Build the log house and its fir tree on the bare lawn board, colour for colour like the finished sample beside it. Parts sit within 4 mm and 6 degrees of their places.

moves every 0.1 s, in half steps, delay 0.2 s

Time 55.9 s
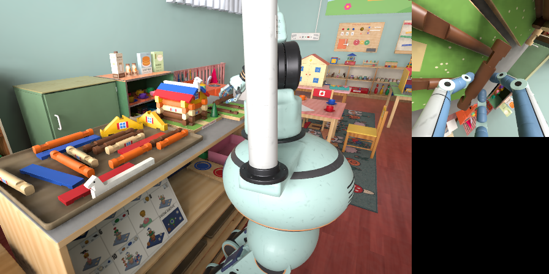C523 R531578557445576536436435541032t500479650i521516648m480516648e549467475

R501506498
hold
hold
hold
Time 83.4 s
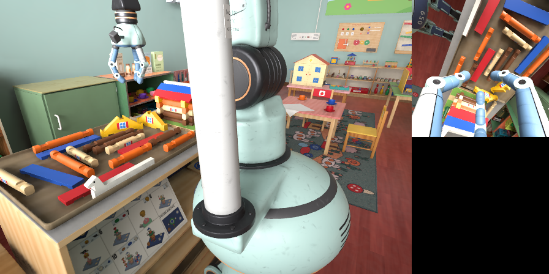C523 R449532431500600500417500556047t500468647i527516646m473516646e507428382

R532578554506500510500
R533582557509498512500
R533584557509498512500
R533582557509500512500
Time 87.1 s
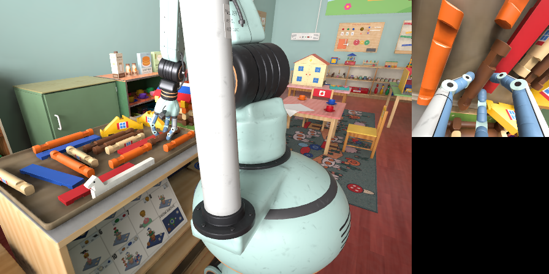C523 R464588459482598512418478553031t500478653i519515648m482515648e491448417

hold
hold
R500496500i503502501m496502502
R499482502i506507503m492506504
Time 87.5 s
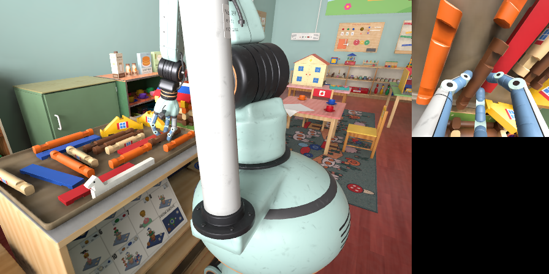C523 R464588459482598512418478553025t500475654i517508645m484508644e491448417

R499464502i509510504m488510505
R498446499i511504502m487504503
R498426499i509495501m490495501
R500410500i500494498m501494498
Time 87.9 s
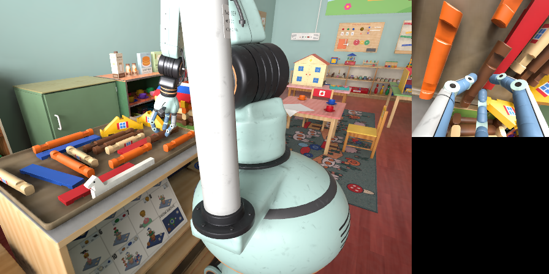C523 R464583459482598512418478553028t500492649i522518648m476518649e493443412

R502402501i494495498m507495497
R500404500m509497498
R500402500i495499499
R500402500
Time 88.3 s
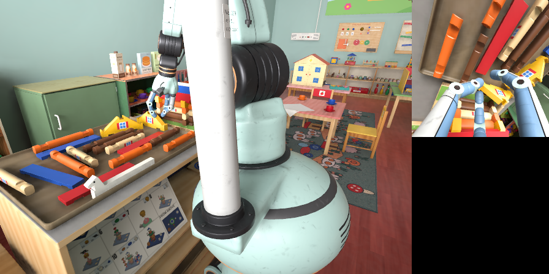C523 R464562459482597512418478553021t500499646i524512647m475512647e502434398

R499402502m502500500
R499404502
R499410502497500501500
R498420499
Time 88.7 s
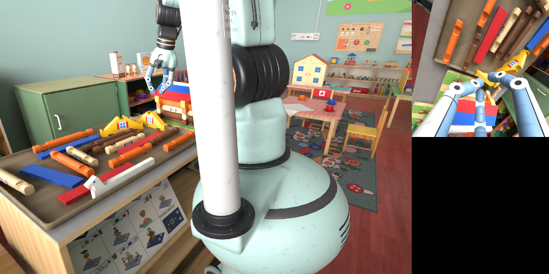C523 R464538459482598513418478553016t500499646i521512647m480512647e509429386

R498444499
R500464500500498500500
R499482502
R499496502500500500500
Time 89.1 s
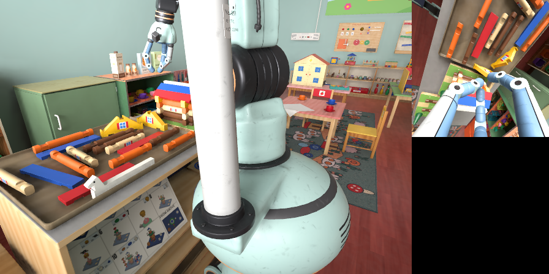C523 R464525459482598512418478554016t500499646i521512647m480512647e512427381

hold
hold
R500516500t500489501i496498500m503498499
R500536500t500474501i505503500m494503500
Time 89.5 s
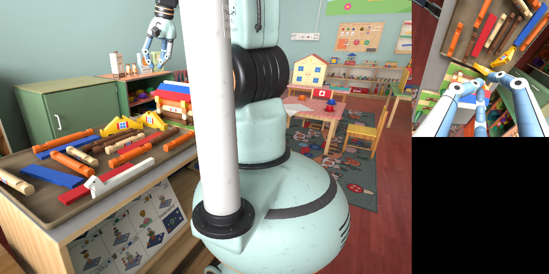C523 R464524459482598512418478553016t500499646i521512647m480512647e512427381

R500562500497498494500t500474501
R499582502496496491500t500482500
R497596501494496490500
R498602499492496489500
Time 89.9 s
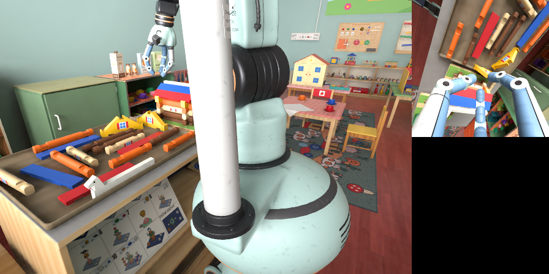C523 R464534459484598510417481553037t500475647i524514647m476514647e508429387

R499602502493496487500t500499500
R499602502495496488500
R499602502494496490500
R497598501494496490500
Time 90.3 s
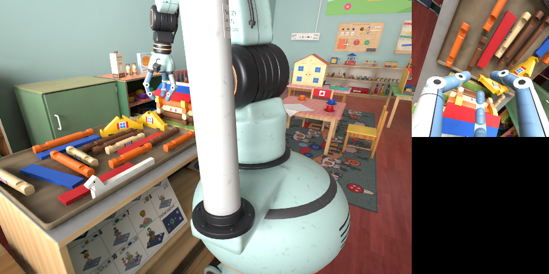C523 R464557459493600504414492551043t500471647i525515647m474515647e498436402

R498584499495496493500
R500564500497498496500
R503544499
R500526500
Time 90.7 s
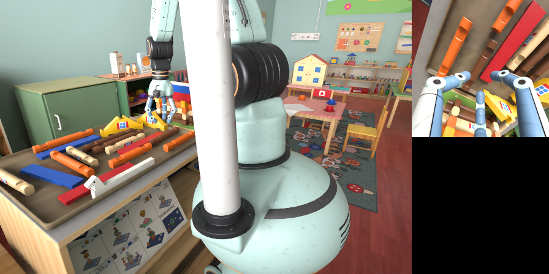C523 R464577459499600500412499548043t500471647i525515647m474515647e490446414

R500514500
R500506500
hold
R500502500
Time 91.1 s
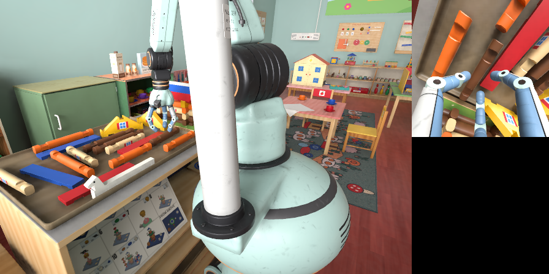C523 R464582459499600500412500548043t500471647i525515647m474515647e489448416

hold
hold
hold
R500508500
